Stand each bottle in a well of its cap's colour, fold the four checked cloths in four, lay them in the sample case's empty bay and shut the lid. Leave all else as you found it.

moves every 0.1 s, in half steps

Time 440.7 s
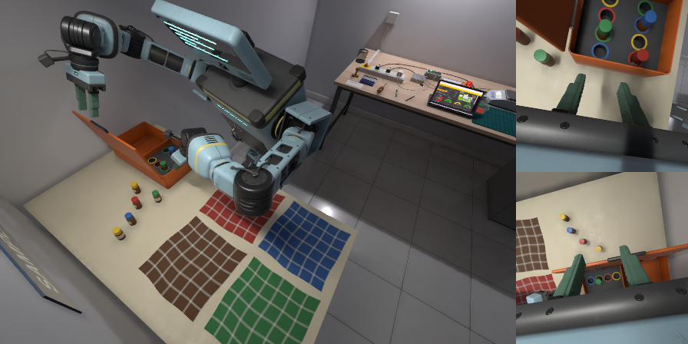C548 R377615406479593468416500554050e384595494 L434677409457586529556500583047e507619336

L478504420509502512500
L470504420507502511500
L468510421507500511500
L467514425507500511500
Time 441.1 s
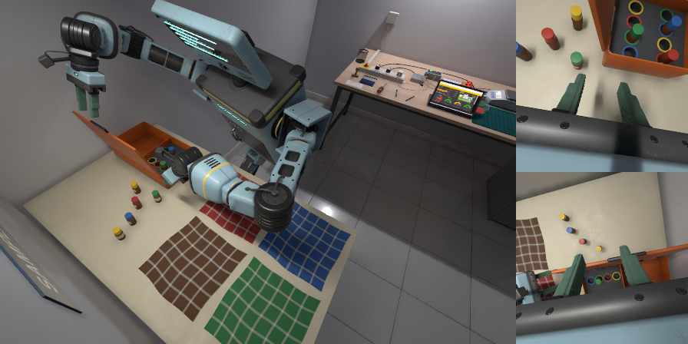C548 R376615406480593468416500555050e384595494 L428678392450579535557500582047e519627330

L463526444508502510500e512530495
L458538468507502509500
L459540495503500506500
L462536513
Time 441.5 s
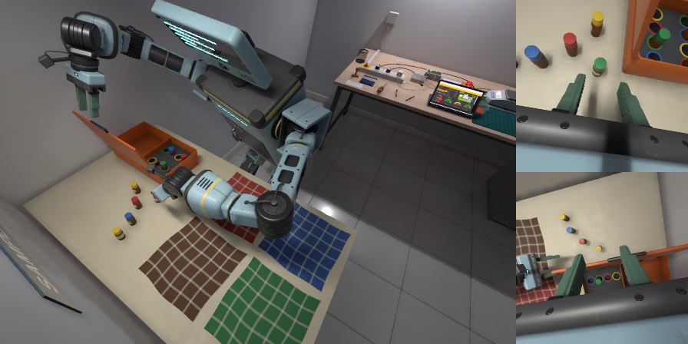C548 R376615406480593468416500555050e384595494 L420685384446574539558500582047e518634330

L469528517
L479520513
L489512507
hold
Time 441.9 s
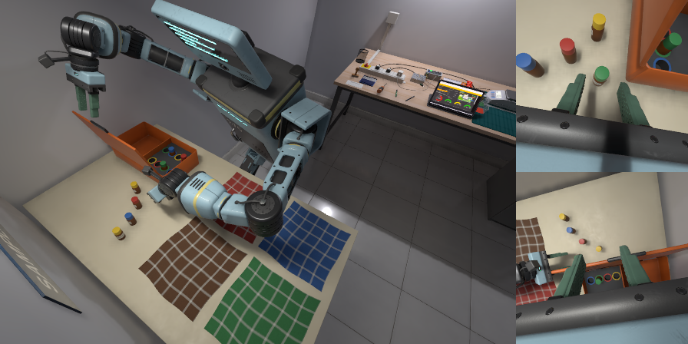C548 R376615406480593468416500555050e384595494 L415690387445574538558500582047e513637332

hold
L496508502
L491518507
L487528511
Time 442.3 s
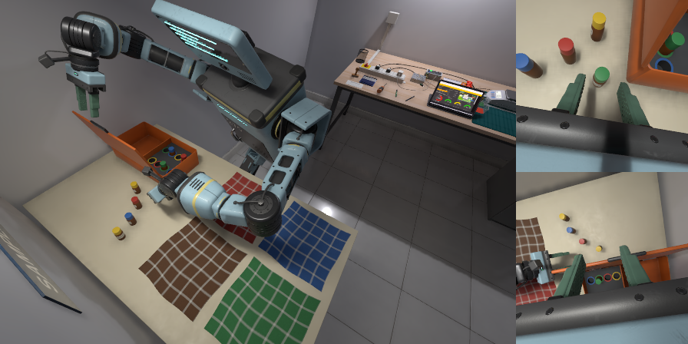C548 R377615406480593468416500555050e384595494 L414692387445574538558500582047e512638333

L483534513
L483534513
L485528510
L490522508
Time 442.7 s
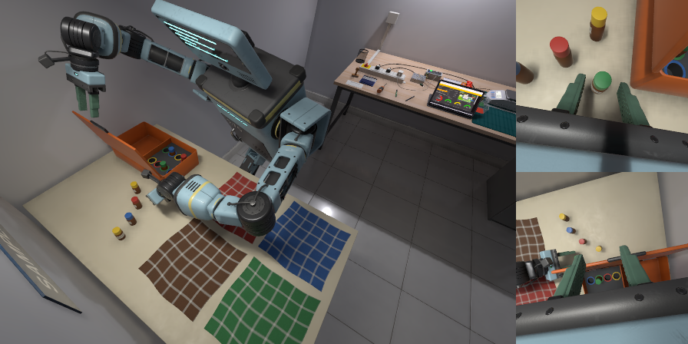C548 R376615406480593468416500555050e384595494 L411699390445574538558500582047e508642335

L492516505
hold
L499502502
L500500500500500500496
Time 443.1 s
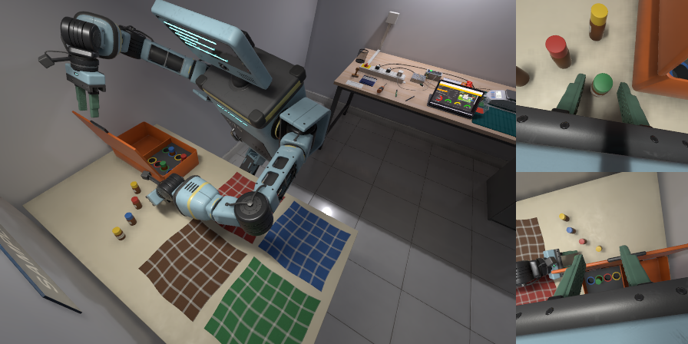C548 R376615406480593468416500555050e384595494 L410701391445574538558500582047e507643336

hold
L500500500500500500496
hold
L500500500500500500496
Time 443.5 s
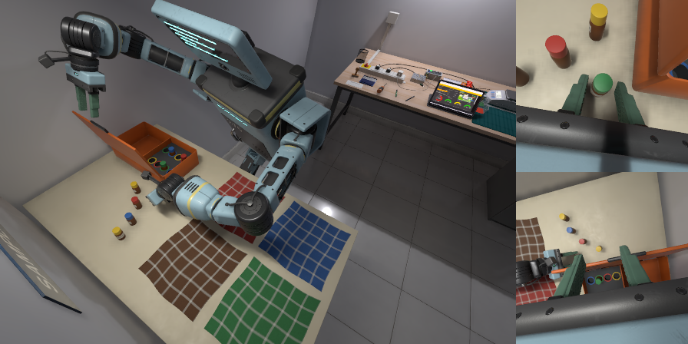C548 R376615406480593468416500555050e384595494 L410701391445574538558500582039e507643336

hold
L500500500500500500496
hold
L500500500500500500496
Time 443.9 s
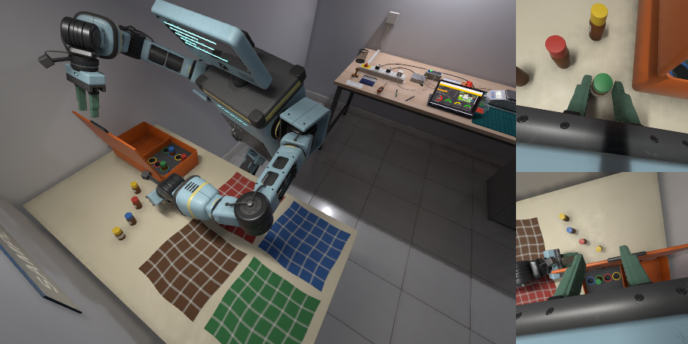C548 R376615406480593468416500555050e384595494 L410701391445574538558500582031e507643336

hold
L500500500500500500496
hold
L500500500500500500496
hold
L500500500500500500496
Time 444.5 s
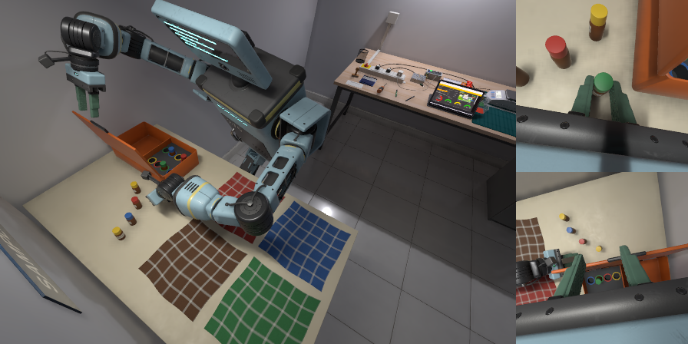C548 R376615406480593468416500555050e384595494 L410701391445574538558500582024e507643336

hold
hold
L506486497
L514468492
L520446486e521464484
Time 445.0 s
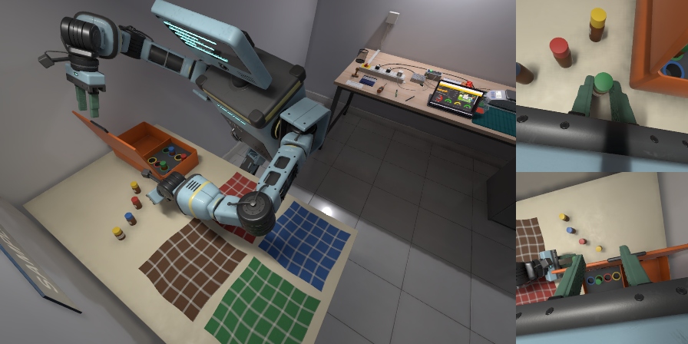C548 R376615406480593468416500555050e384595494 L412696389445574538558500582024e508642335

L526432487e526456483
L534428501e531456483
L541432517e526458487
L545440538
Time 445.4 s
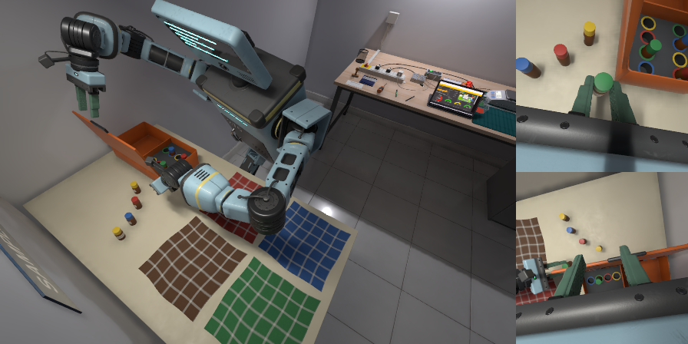C548 R376615406480593468416500555050e384595494 L418683390445574538557500582024e514632331

L542448555
L532460568500498500500
L520468577500496500500
L510476582
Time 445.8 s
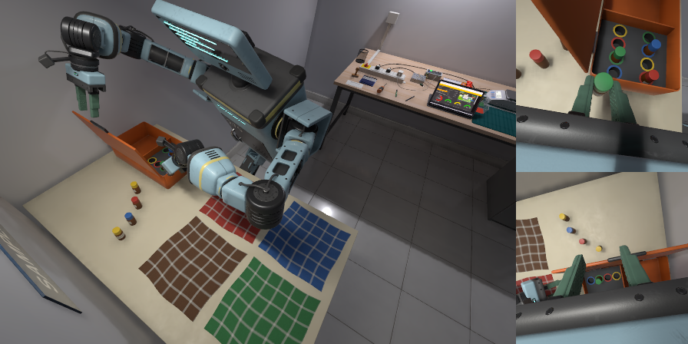C548 R377615406480593468416500555050e384595494 L426673406444574537556501583024e513626332

L503480585501498498500e442482531
L493488586e438484535
L484494586500498500500e431492543
L475500583e429500549
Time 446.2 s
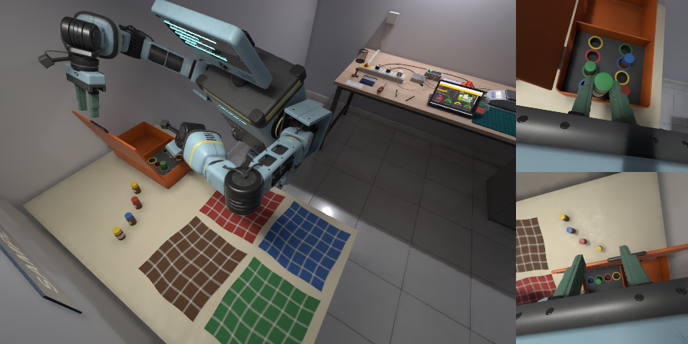C548 R377616406480593469416500555050e384595494 L424671425444575536555500584024e499623340

L467502580e428506555
L461500579e433502558
L457506577e436508562
L452502574e441506565
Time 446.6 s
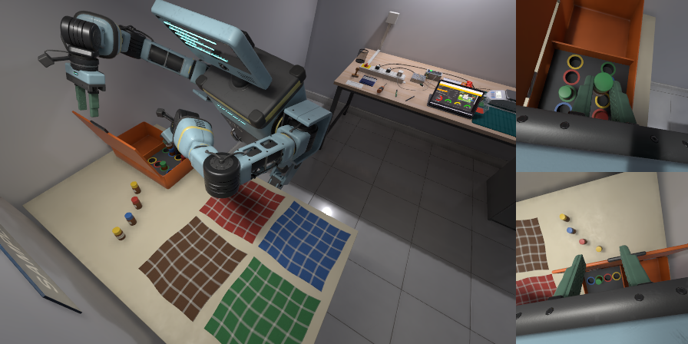C548 R377615406480593468416500555050e384595494 L415672442445575536555500584024e484624353

L452512569502500501500e448510565
L452522558
L459540546
L475552527
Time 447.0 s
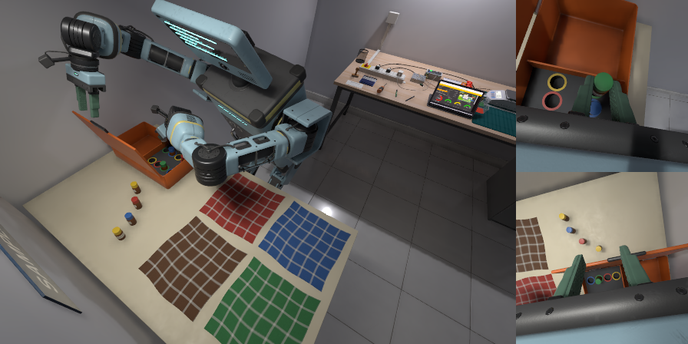C548 R376615406480593468416500555050e384595494 L405678454444574537555500584024e474628366

L489552510
L500544500
L501530498
L501516498
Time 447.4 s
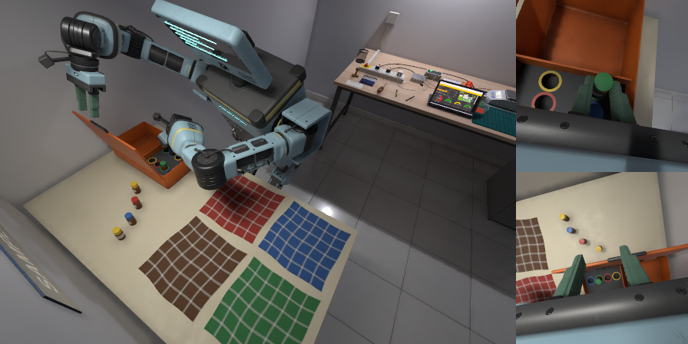C548 R377615406480593468416500555050e384595494 L404686454444574537555500584024e473634368

hold
hold
L500502500
L500506500
L500510500
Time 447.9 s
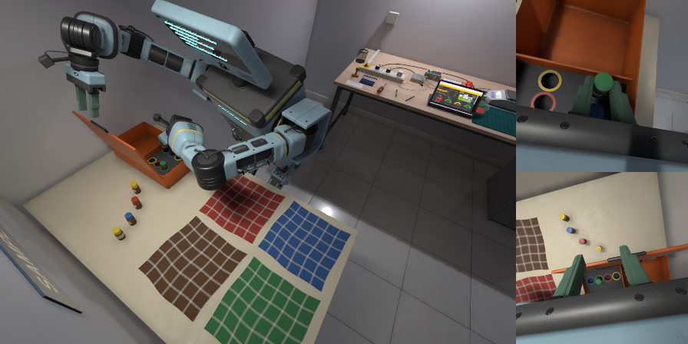C548 R377615406480593468416500555050e384595494 L404687454444574537555500584024e473635368

L500510500
L500510500
L500512500e499500502
L500512500
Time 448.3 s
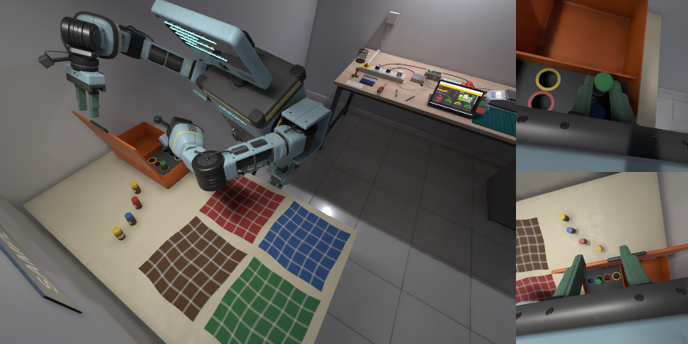C548 R376615406480593468416500555050e384595494 L404689454444574537555500584024e473636368

L500510500
L500512500
L500512500
L500512500
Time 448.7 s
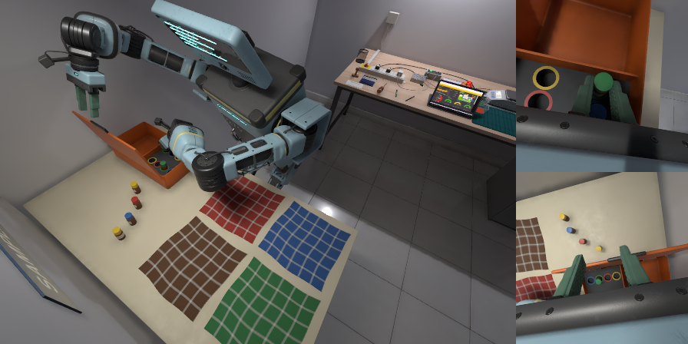C548 R376615406480593468416500555050e384595494 L404692454444574537555500584024e473637368

L500510500
L500510500
L501512498
L501512498
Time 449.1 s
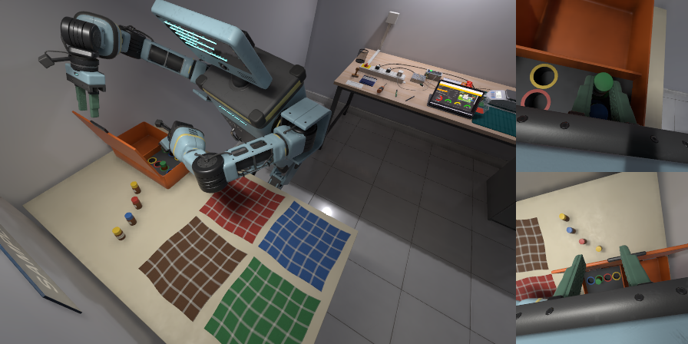C548 R376615406480593468416500555050e384595494 L405694454444574537555500584024e473639369

L500510500
L500500500
hold
hold
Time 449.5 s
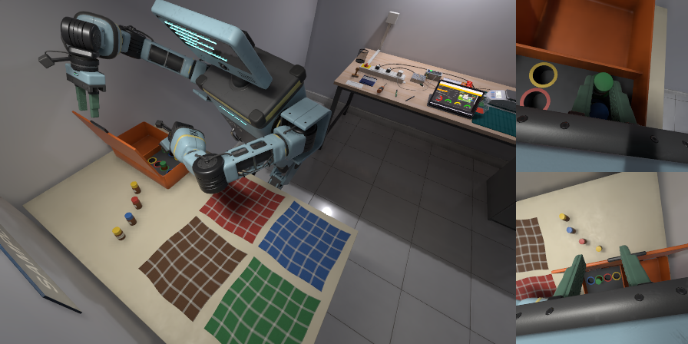C548 R376615406480593468416500555050e384595494 L405695454444574537555500584024e473640368

hold
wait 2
L500500500500500500516
hold
hold
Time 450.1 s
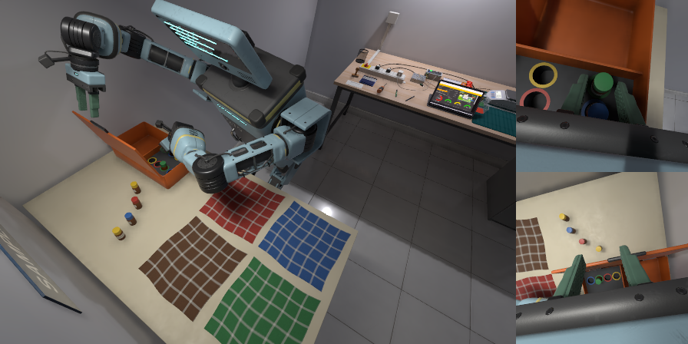C548 R376615406480593468416500555050e384595494 L405695454444574537555500584040e473640369

hold
L498496499
L501482498
L504464498
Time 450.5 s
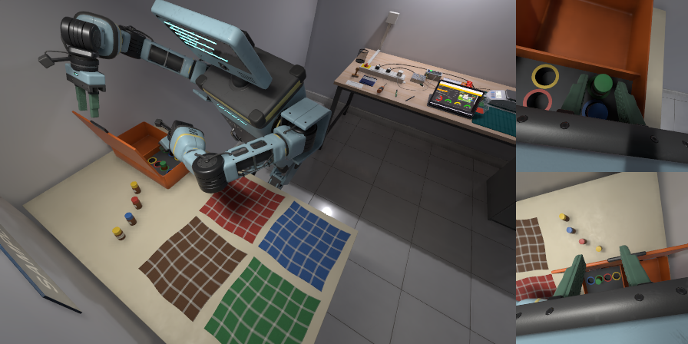C548 R376615406480593468416500555050e384595494 L405692454444574537555500584040e473639368

L511446493
L520436486500500500503
L534442469498498499500e521454464
L547456451498498496503e534458450
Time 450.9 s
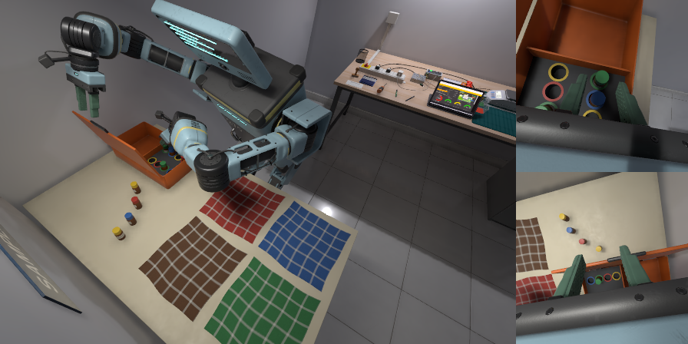C548 R376615406480593468416500555050e384595494 L410680449444575536554500584044e476631363

L552470440499498497500e544472440
L552478435498498499500e550482439
L549486432e557482438
L546488430499498497500
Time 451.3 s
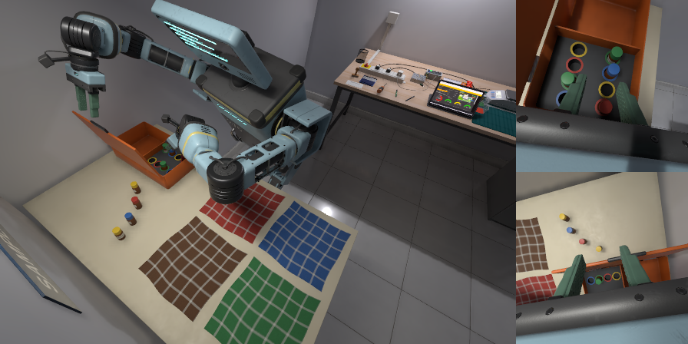C548 R376615406480593468416500555050e384595494 L422675434444575534553500585044e487626350

L544492426498498496500
L538496423498498496503
L530498418498496496500e571486451
L520502414498494496500
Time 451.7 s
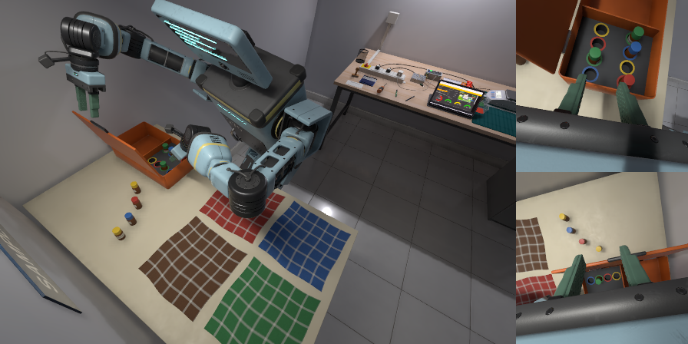C548 R376615406480593468416500555050e384595494 L429674417445577532550500586044e501623338

L511502414498494496500
L504500414499494495500
L498500413499494495500
L492502414498496496500
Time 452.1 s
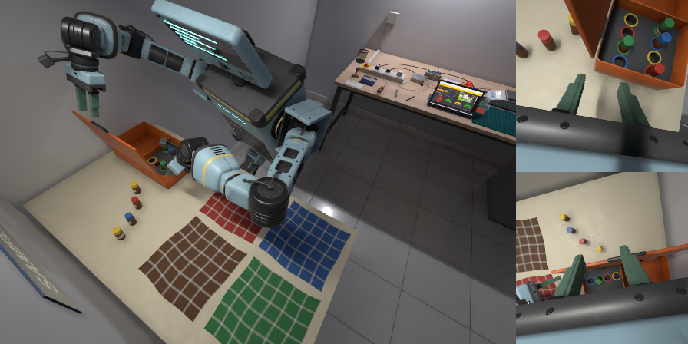C548 R376615406480593468416500555050e384595494 L430674398446579528547500588047e515623332

L482502415498496496500e532494489
L472500418498494496500
L460502423496492495500
L454504429497490494500
